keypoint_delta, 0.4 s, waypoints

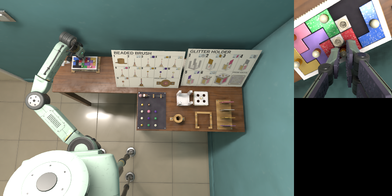R -414 1226 494, 0 100 0, -87 0 49, 9. Base. Camera 1296, 1 98 18, 100 -1 0

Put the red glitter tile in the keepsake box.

R500500500508500494491500505 B500500500
